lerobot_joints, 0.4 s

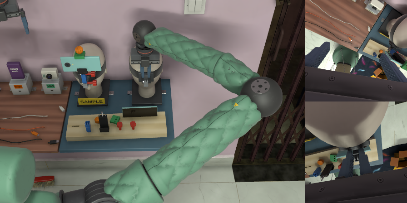R joints -29 111 32 111 -73 85 -134, 652 -516 216, 1 0 -100, -26 -97 0, 13. L joints 122 19 -96 83 -61 98 -116, 770 -43 436, 0 0 -100, 0 -100 0, 110. Torso joints 522. Camera -385 -261 1184, 66 -18 -73, -27 -96 -1
{"right_j1.pos": -28.9, "right_j2.pos": 110.8, "right_j3.pos": 32.4, "right_j4.pos": 111.3, "right_j5.pos": -73.1, "right_j6.pos": 84.6, "right_j7.pos": -133.7, "right_grip.pos": 12, "left_j1.pos": 121.7, "left_j2.pos": 19.4, "left_j3.pos": -96.5, "left_j4.pos": 83.0, "left_j5.pos": -61.1, "left_j6.pos": 97.9, "left_j7.pos": -116.1, "left_grip.pos": 100, "t1.pos": 522.0}

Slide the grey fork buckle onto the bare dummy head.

{"right_j1.pos": -30.1, "right_j2.pos": 110.5, "right_j3.pos": 33.0, "right_j4.pos": 111.2, "right_j5.pos": -73.1, "right_j6.pos": 84.6, "right_j7.pos": -133.7, "right_grip.pos": 12, "left_j1.pos": 121.7, "left_j2.pos": 19.3, "left_j3.pos": -96.5, "left_j4.pos": 82.8, "left_j5.pos": -61.1, "left_j6.pos": 97.9, "left_j7.pos": -116.2, "left_grip.pos": 100, "t1.pos": 521.6}
